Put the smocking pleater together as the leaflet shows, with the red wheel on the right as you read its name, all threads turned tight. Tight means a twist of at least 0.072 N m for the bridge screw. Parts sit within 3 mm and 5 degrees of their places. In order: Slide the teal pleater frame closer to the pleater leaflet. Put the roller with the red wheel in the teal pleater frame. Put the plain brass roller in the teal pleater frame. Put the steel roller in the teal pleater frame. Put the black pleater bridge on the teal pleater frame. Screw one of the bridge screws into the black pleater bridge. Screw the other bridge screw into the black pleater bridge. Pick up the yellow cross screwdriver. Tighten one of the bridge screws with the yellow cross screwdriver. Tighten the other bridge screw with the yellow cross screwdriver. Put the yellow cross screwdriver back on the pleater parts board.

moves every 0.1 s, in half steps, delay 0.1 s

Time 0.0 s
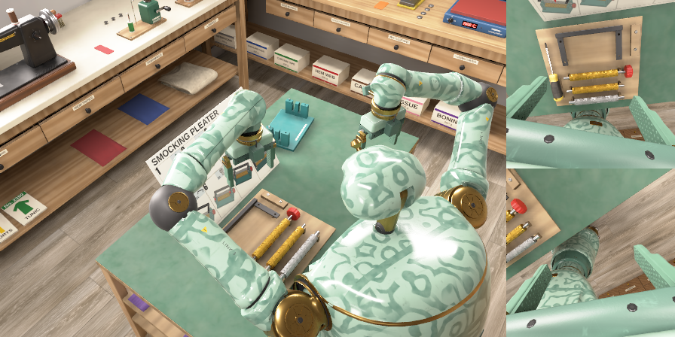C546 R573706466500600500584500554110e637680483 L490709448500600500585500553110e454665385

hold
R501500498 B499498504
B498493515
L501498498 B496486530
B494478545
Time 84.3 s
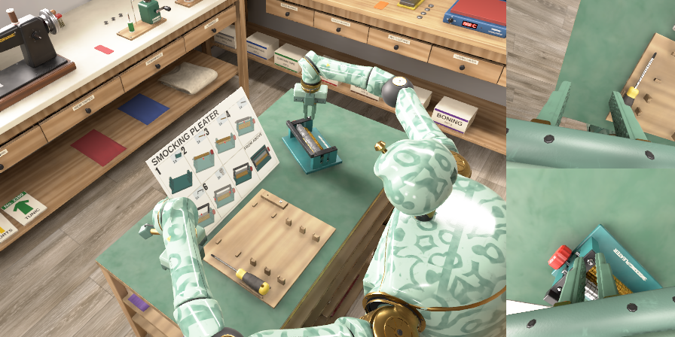C546 R539754562500600500600500503015e598699521 L453732390500600500549500587052e479687322

R500500500500472500500
hold
R502500499
R502498499500502500485
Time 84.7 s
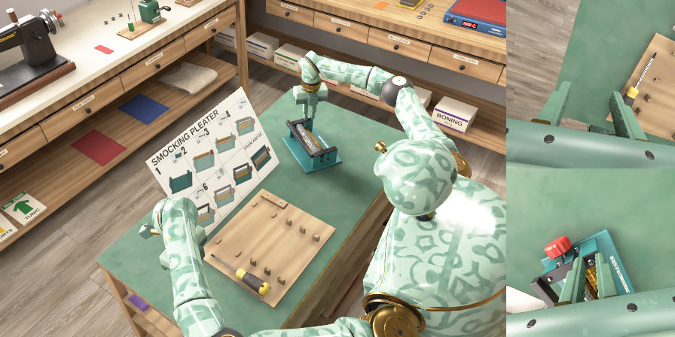C546 R538754562500600500599500516015e598699520 L453732390500600500549500587052e479687322

hold
hold
hold
R500498500500508500500
R500498500500550500500
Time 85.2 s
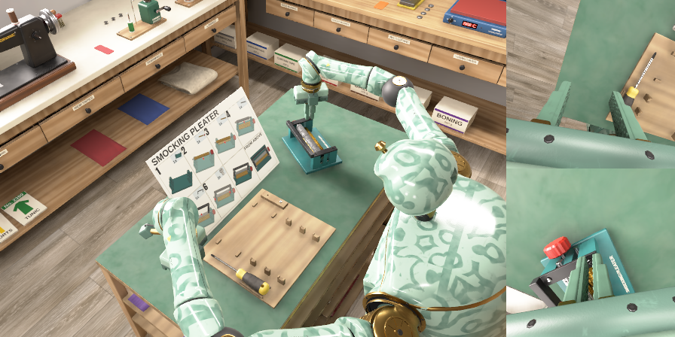C546 R539754562500600500599500515008e598699521 L453732390500600500549500587052e479686323

R500498500502594499500
R500498500503618501500
R500498500501622502500
R500498500501622502500
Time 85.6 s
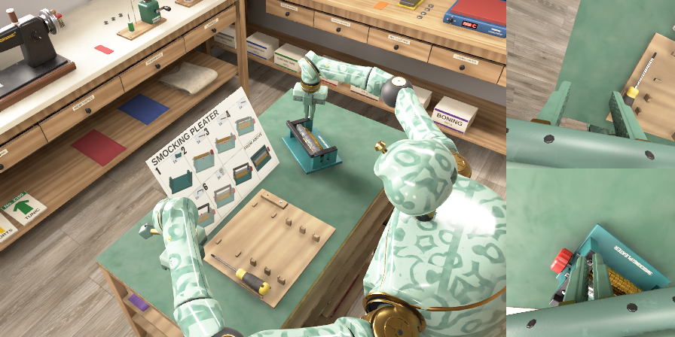C546 R539754562501600500591500460008e598700521 L453732390500600500549500587052e479687322

R500498500501624502500
R499498498503624501500
R499498498502622499500
R501498497501622502500
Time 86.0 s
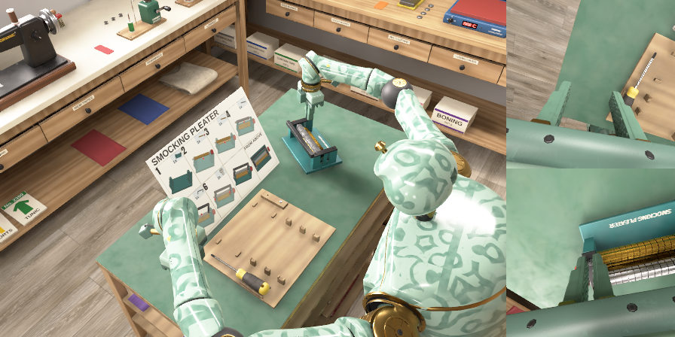C546 R539754562500600500514500401008e598701521 L453732390500600500549500587052e479686322

R501498497501622502500
R501498497501624502500
R501498497500624500500
R501496497500624500500
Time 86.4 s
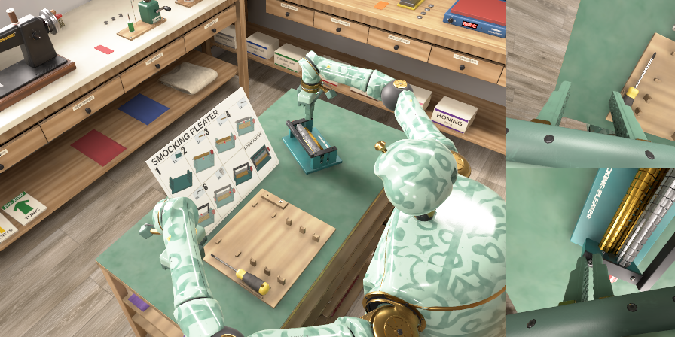C546 R539754562500600500441500419008e599703521 L453732390500600500549500587052e479686323

R501496497500624500500
R501496497501624502500
R499496498501624502500
R499496498501622502500
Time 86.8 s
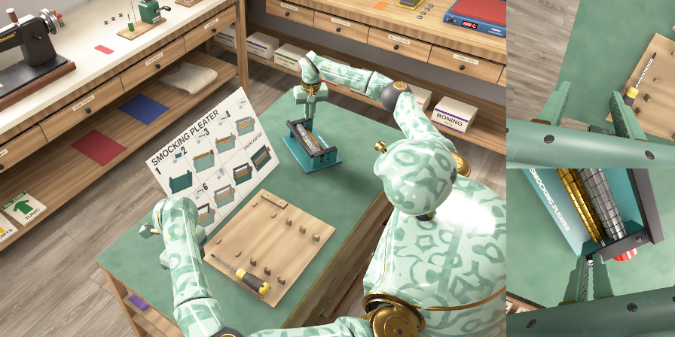C546 R539754562500600500400500497008e599704521 L453732390500600500549500587052e479687323

R499496498500622500500
R499496498500624500500
R499496498501624502500
R499496498501624502500
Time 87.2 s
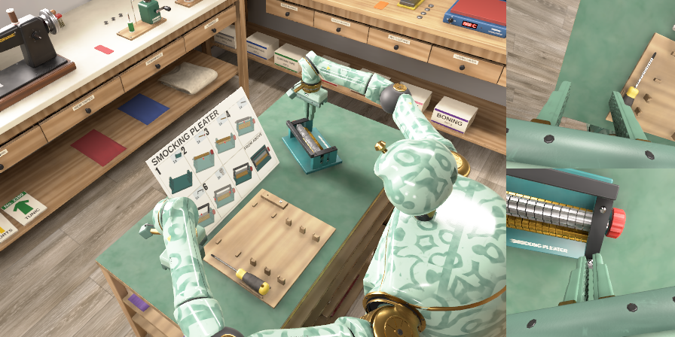C546 R539755562501600500435500576008e598706521 L453732390500600500549500587052e479686322

R499496498501622502500
R499496498501622502500
R497496499501624502500
R497496499501624502500
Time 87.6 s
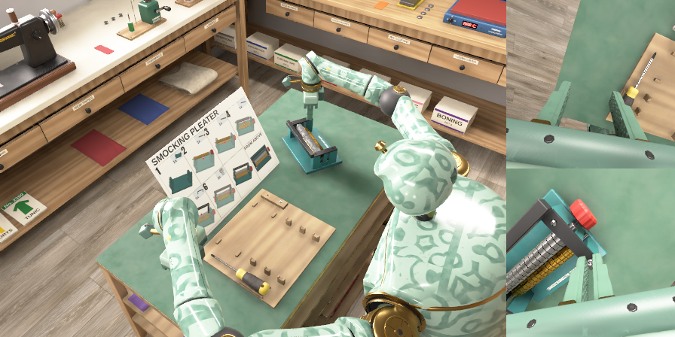C546 R539755562501600500529500596008e598709521 L453732390500600500549500587052e479686322

R497496499501614502500
R497496499501572502500
R497494499501528502500
hold
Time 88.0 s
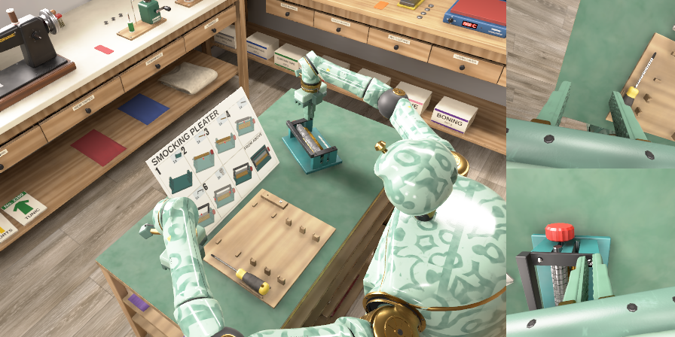C546 R539755562501600499581500559008e597711521 L453732390500600500549500587052e479686323

R498494501501500502500
hold
R498494501501498502514
R498490501
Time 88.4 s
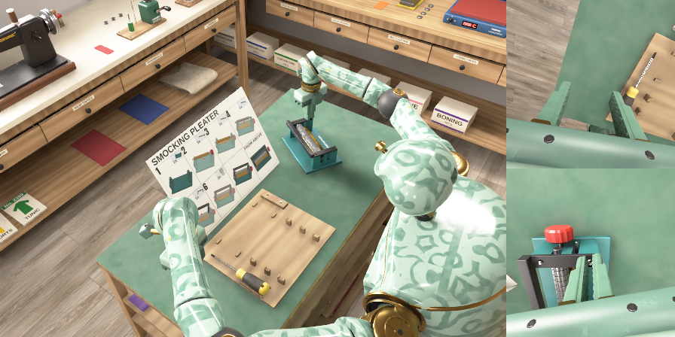C546 R539755562500600499583500556008e597711521 L453732390500600500549500587052e479687322

R499482498
R500460493500488500500
R497440488500472500500
R491448473500438500500
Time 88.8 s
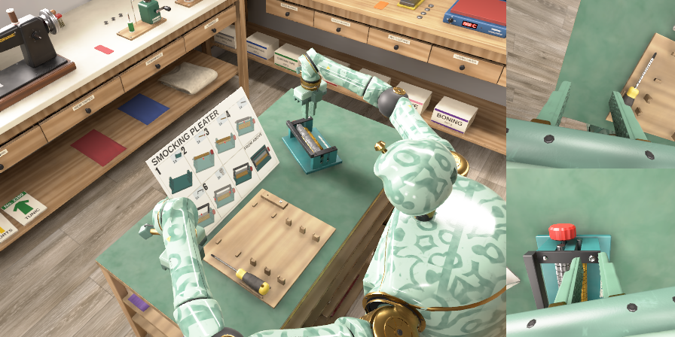C546 R538751562500600500580500559022e597709521 L453732390500600500549500587052e479687322

R486476457500408500500
R487496450500394500500
R487502450499390498500
R485504451499390498500
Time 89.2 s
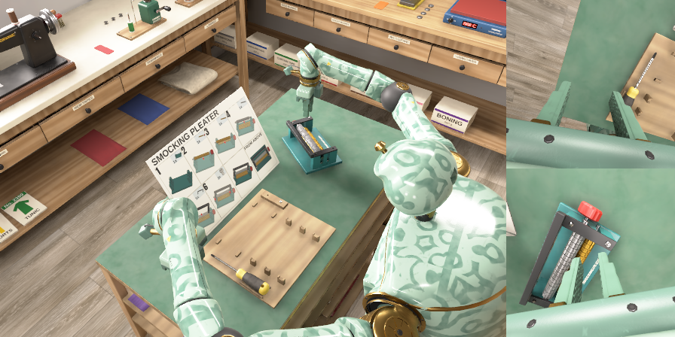C546 R536744554499600500534500594022e599705521 L453732390500600500549500587052e479687323

R484506449499390498500
R484506449498390501500
R485504451498390501500
R485504451498390501500
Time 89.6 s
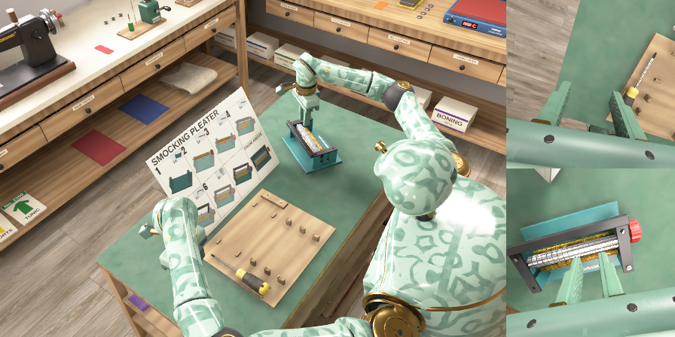C546 R532745544500600500456500590022e600704521 L453732390500600500549500587052e479687323

R484504449499390498500
R484504449500390500500
R484506449500390500500
R487506450497390499500
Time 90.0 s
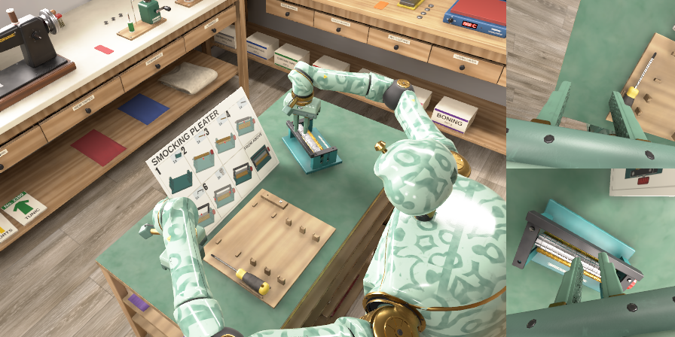C546 R529746533500600501405500530022e600702521 L453732390500600500549500587052e479686323

R485504451497390499500
R485504451498390501500
R484504449500390500500
R485504451500390500500
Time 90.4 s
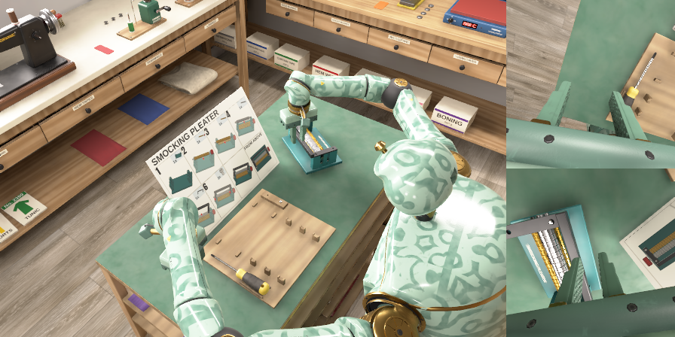C546 R525748523500600500412500453022e597701521 L453732390500600500549500587052e479686323

R485504451498390501500
R485506451498390501500
R485504451498390501500
R484504449500390500500
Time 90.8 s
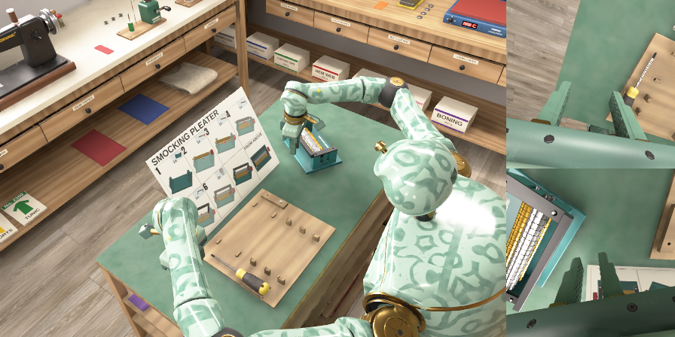C546 R522749513500600500473500404022e594699520 L453732390500600500549500587052e479686323

R484504449500390500500
R485504451500392500500
R485504451498390501500
R485504451497390499500
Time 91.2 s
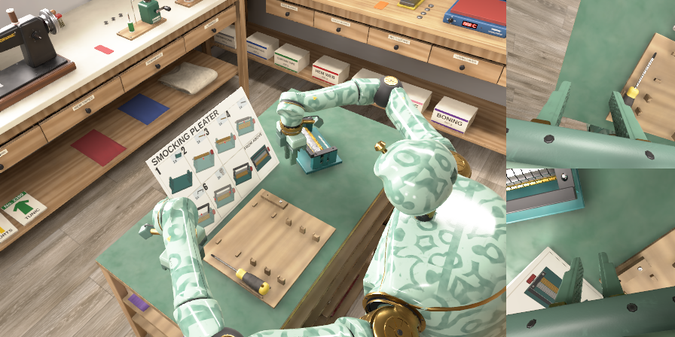C546 R518750502500600501550501414022e589697518 L453732390500600500549500587052e479686323

R485504451500390500500
R484504449500390500500
R485506451498390501500
R485504451497392499500
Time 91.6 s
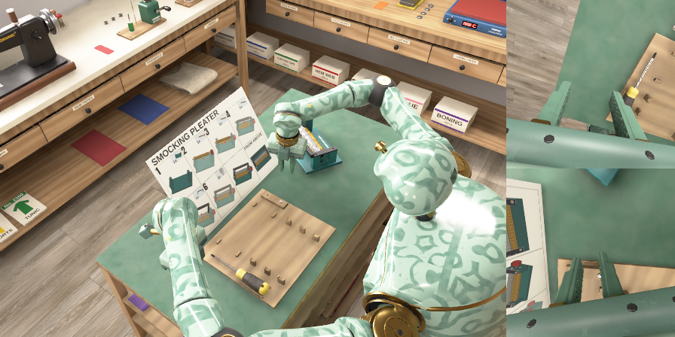C546 R514752491500600501599500486022e582694515 L453732390500600500549500587052e479686323

R485504451500390500500
R485508451500390500500
R486516453498396501500
R490534464498420501500
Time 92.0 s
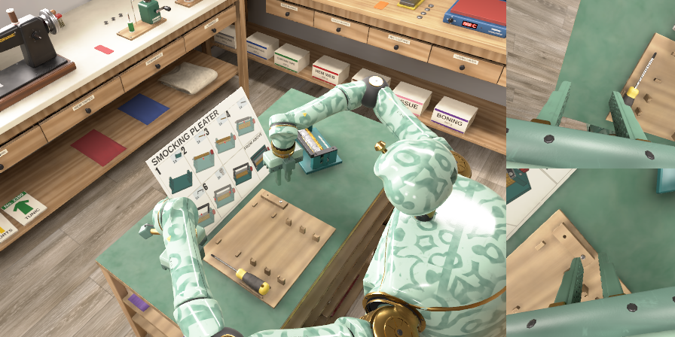C546 R511753482500600501584500554022e577692512 L453732390500600500549500587052e479686323

R496548477500450500500
R498536489500476500500
hold
hold
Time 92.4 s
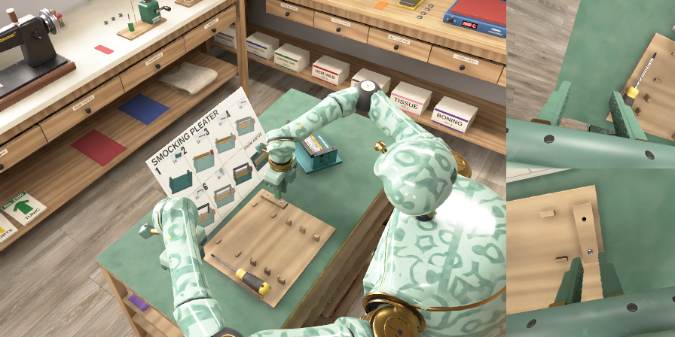C546 R509761476500600500555500584022e572695510 L453732390500600500549500587052e479687323

R502498499500500500500
hold
hold
R502516499
R502534499
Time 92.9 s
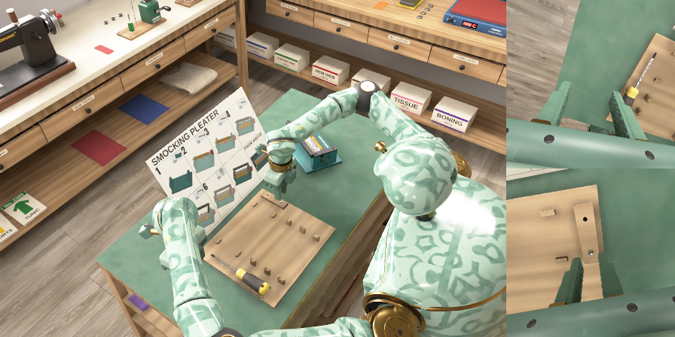C546 R509761476500600500555500584022e572695510 L453732390500600500549500587052e479686322

R502536499
R502528499
R502518499
R502514499
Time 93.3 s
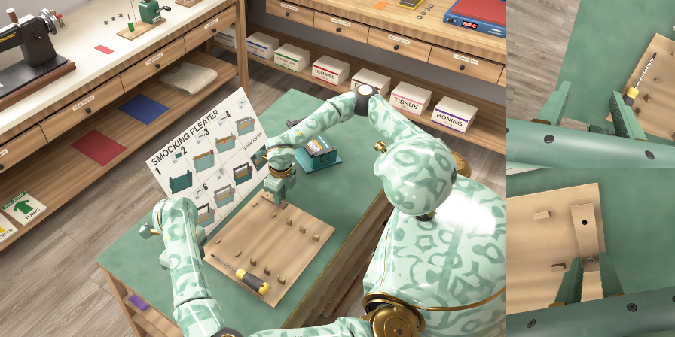C546 R509767476500600500555500584022e572699510 L453732390500600500549500587052e479687322

hold
R500504500500500500478
hold
R502504499500500500500
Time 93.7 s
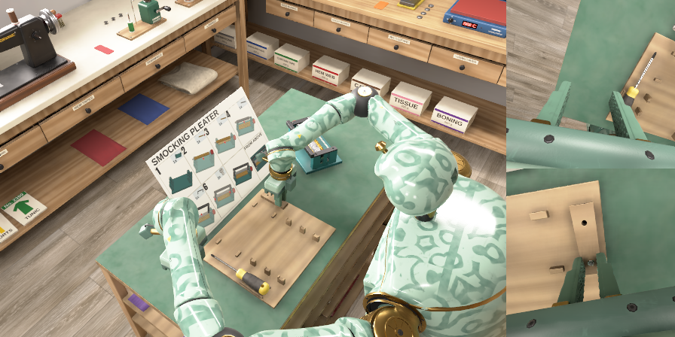C546 R509769476500600500555500584008e571699510 L453732390500600500549500587052e479686322

hold
hold
hold
R502492499
R502474499
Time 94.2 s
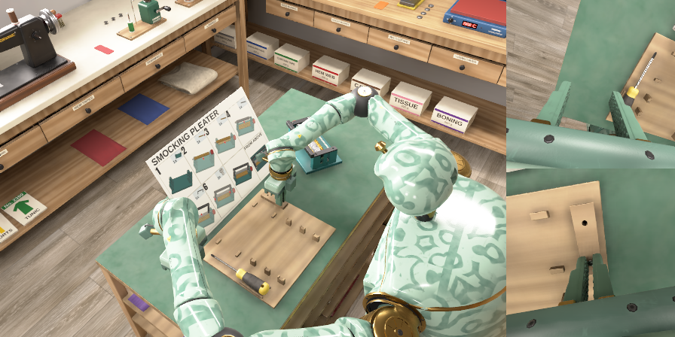C546 R509769476500600500555500584008e572699510 L453732390500600500549500587052e479687323

R500440500
R504414502
R511402510500502500500
R522406522500506500500
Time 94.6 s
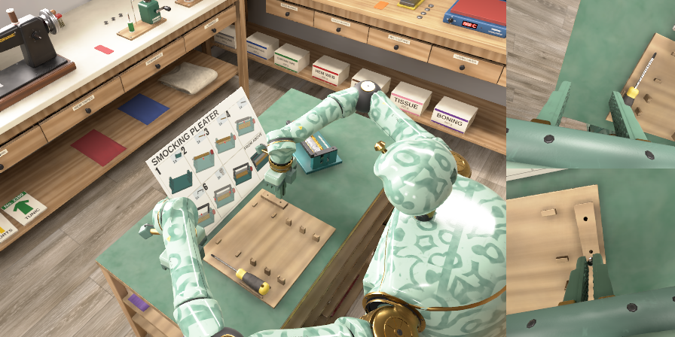C546 R509758476500600500555500584008e573693510 L453732390500600500549500587052e479686322

R545434545499512498500
R566466565501516497500
R577490575501518497500
R578496577500520500500
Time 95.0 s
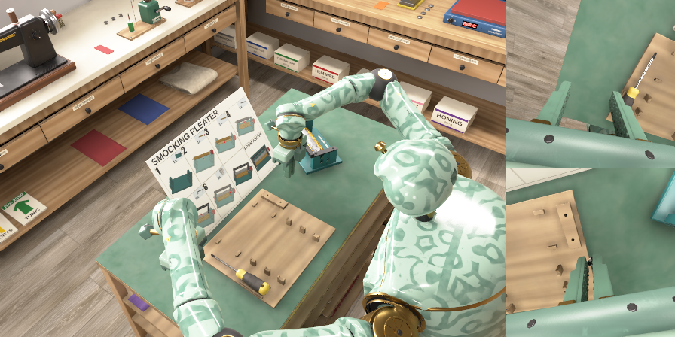C546 R518744485500600500561500579008e585687514 L453732390500600500549500587052e479687322

R578500577500520500500
R579500579502520499500
R580502581501520497500
R579502579501518497500
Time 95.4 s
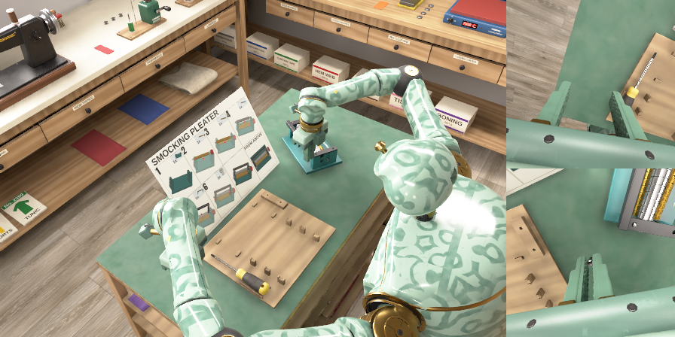C546 R534744501499600500571501570008e605689520 L453732390500600500549500587052e479687322

R579500579502518499500
R574502575502518499500
R559516556501514497500
R537526536501510497500
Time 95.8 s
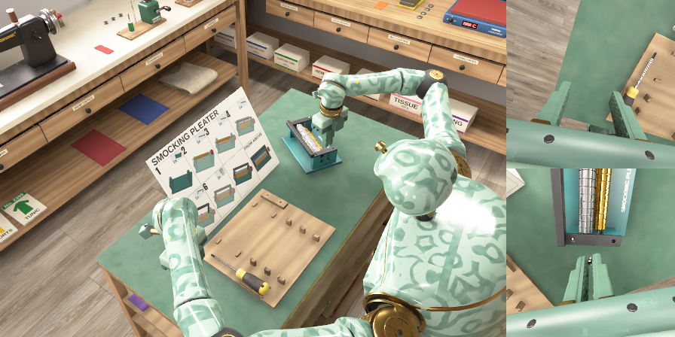C546 R550744517499600500580501560008e623695520 L453732390500600500549500587052e479687322

R517520518
R506508506
hold
hold
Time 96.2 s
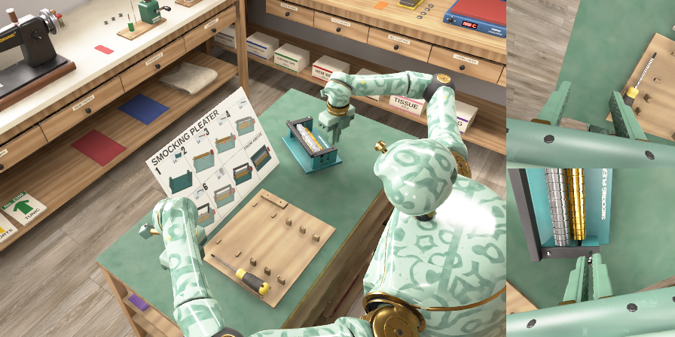C546 R555748522500600500582500557008e628698520 L453732390500600500549500587052e479687322

R502508499500488500500
R502516499500474500500
R502518499500476500500
R502514499500486500500
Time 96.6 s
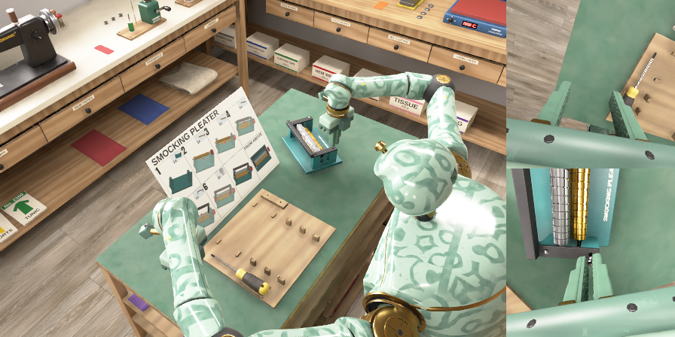C546 R555750522500600500575500566008e628698520 L453732390500600500549500587052e479686322

R502512499500492500500
R502510499
R500508500
R500508500
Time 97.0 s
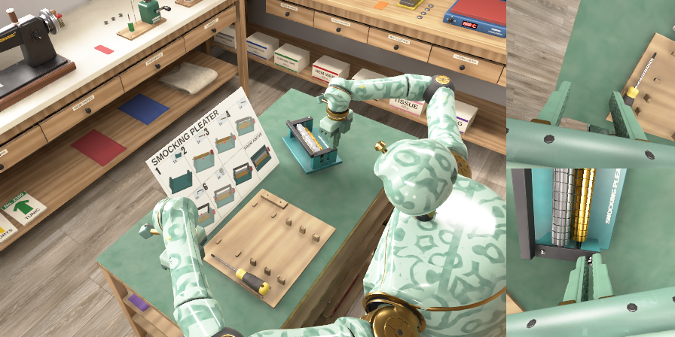C546 R555752522500600500572500569008e628699520 L453732390500600500549500587052e479686322

R502508499
R501508497
hold
hold
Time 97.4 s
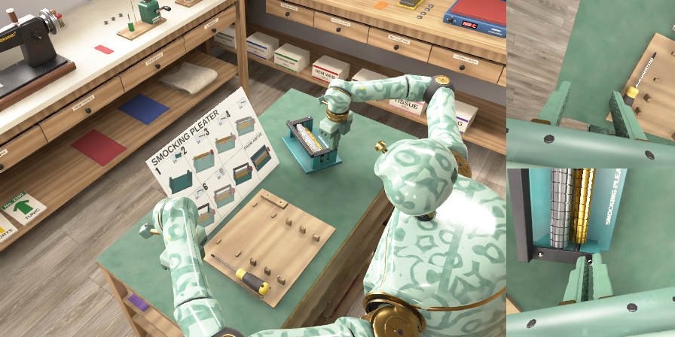C546 R555754522500600500572500569008e628699520 L453732390500600500549500587052e479686323

hold
R501506497500550500500
R501506497500600500500
R499506498498622501500
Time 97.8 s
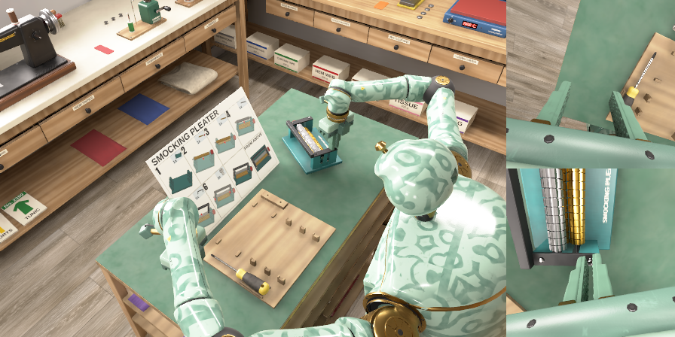C546 R555754522500600501586500551008e628699520 L453732390500600500549500587052e479687323

R499504498498624501500
R499504498500626500500e501500502
R499504498500624500500
R497504499500624500500
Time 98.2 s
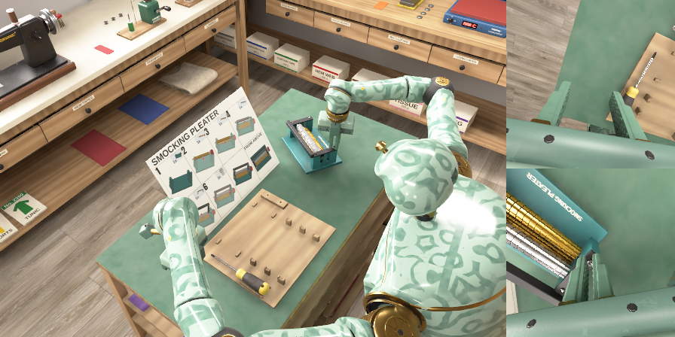C546 R555754522500600500593500464008e628700520 L453732390500600500549500587052e479686323

R497504499500624500500
R497504499501626502500
R497504499501626502500
R497502499500624500500
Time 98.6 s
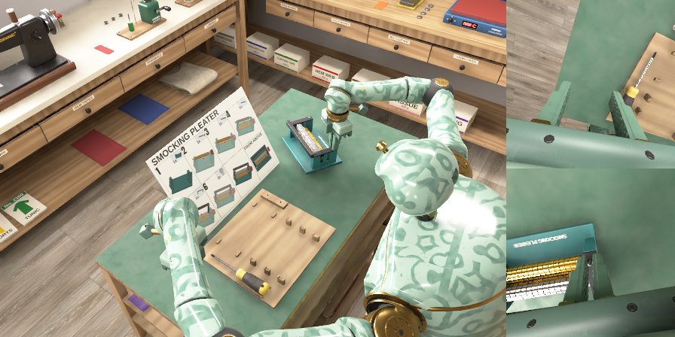C546 R556754522500600500531500405008e628702520 L453732390500600500549500587052e480686323

R498502501500624500500e498500501
R498502501501626502500
R498502501503624501500
R498502501500624500500
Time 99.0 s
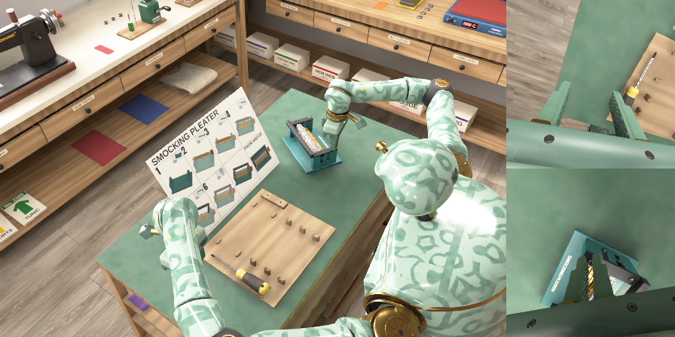C546 R556754522500600500445500417008e628702520 L453732390500600500549500587052e480686322

R498502501500624500500
R498502501500624500500
R499500503502624499500
R499500503502626499500e498498501
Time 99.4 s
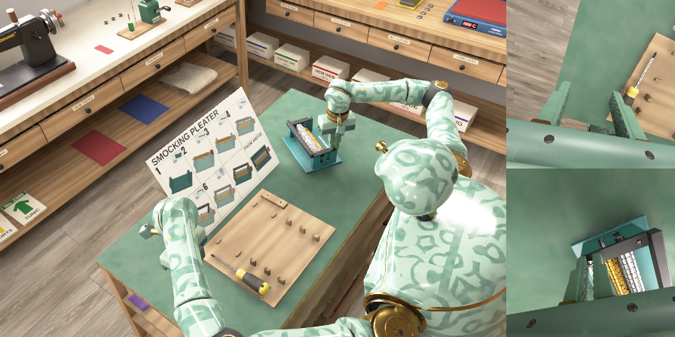C546 R555754522500600499400500490008e628704520 L453732390500600500549500587052e480686322

R501500502502626499500
R501500502503626501500
R500500500502624499500
R500500500500624500500
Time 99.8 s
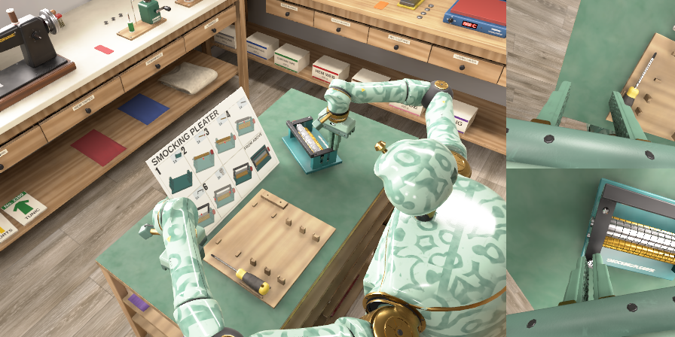C546 R555754522500600500431500572008e628704520 L453732390500600500549500587052e480686322

R500500500500624500500
R500498500500624500500
R500498500500616500500e500498500
R500498500500574500500
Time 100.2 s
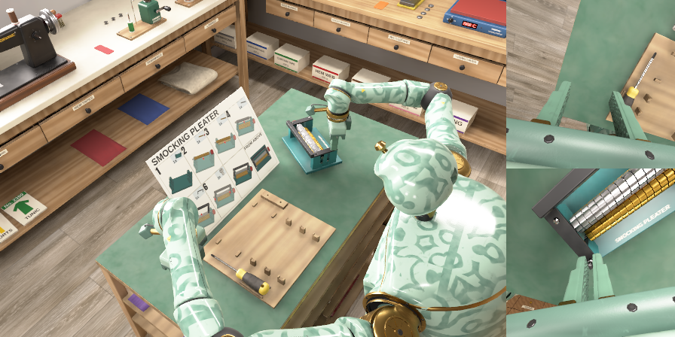C546 R555754522500600500523500597008e628705521 L453732390500600500549500587052e480686323

hold
hold
hold
R502498499501450502510
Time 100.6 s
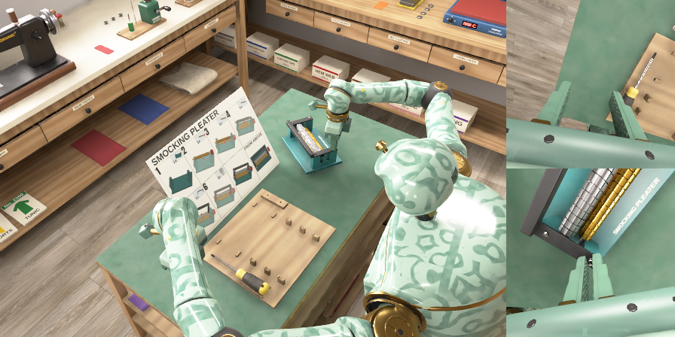C546 R555754522500600499534500594008e628705521 L453732390500600500549500587052e480686323

R502498499501402502507
R502500499500378500500
R500500500500378500500
R500500500500378500500
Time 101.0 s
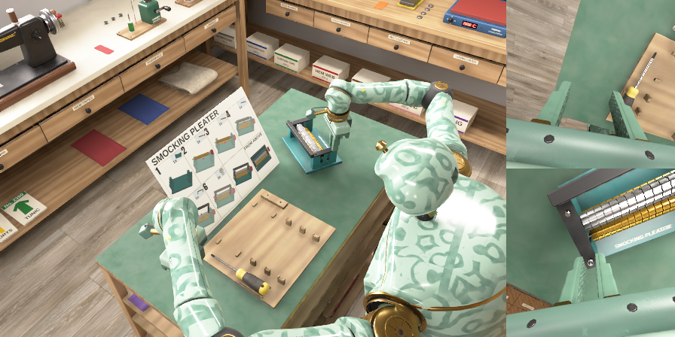C546 R555754522500600500458500591015e628705520 L453732390500600500549500587052e480686322

R502498499500376500500
R502498499500376500500e503490501
R500500500500376500500
R499498498500376500500
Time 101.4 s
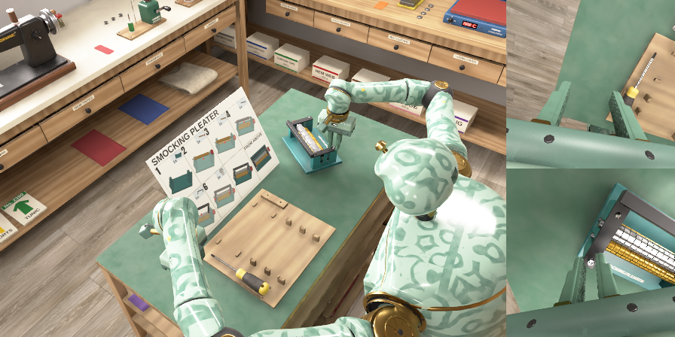C546 R555754522500600500406500534015e628704520 L453732390500600500549500587052e480686323

R501500497500378500500
R502498499500378500500
R500498500500376500500
R500498500498376501500
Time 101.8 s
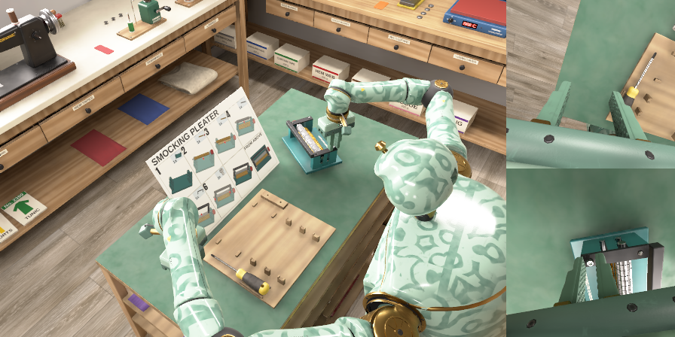C546 R555754522500600500415500448015e628703520 L453732390500600500549500587052e479686322

R500500500498376501500e503490501
R502500499500376500500
R500498500501378502500
R502500499498378501500
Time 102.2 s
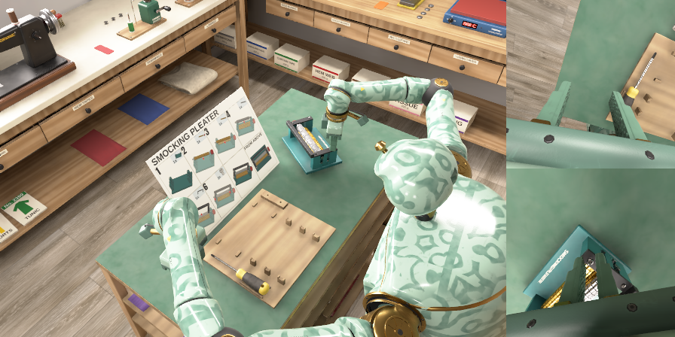C546 R555754522500600500488500401015e628702520 L453732390500600500549500587052e479686322

R502500499498376501500
R502498499500376500500
R500498500500376500500
R500500500500378500500e501492502
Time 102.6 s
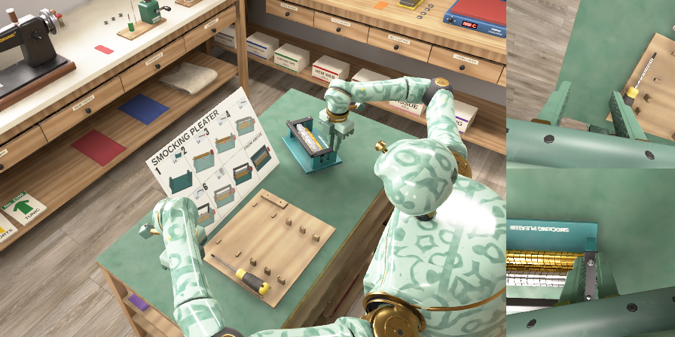C546 R555754522500600500577500437015e628701520 L453732390500600500549500587052e479686323

R500500500498376501500
R500498500498376501500
R502498499500376500500
R502500499500376500500
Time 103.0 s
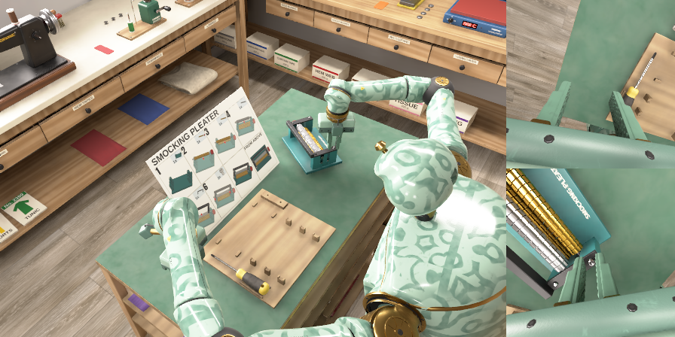C546 R555754522500600500599500510015e628700520 L453732390500600500549500587052e480686323

R502500499500386500500e500492500
R500498500500426500500
hold
hold
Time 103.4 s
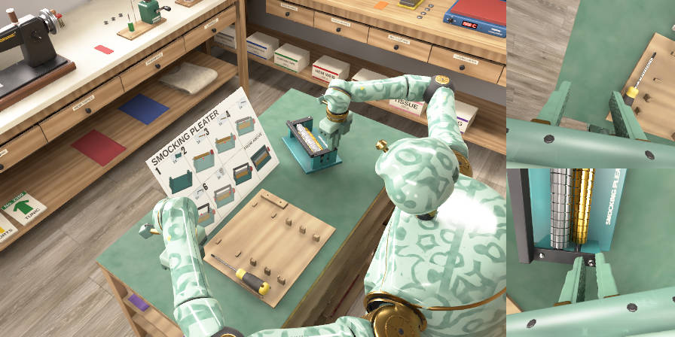C546 R555754522500600500572500569015e628699520 L453732390500600500549500587052e480686322

hold
R502500499500500500485
hold
hold
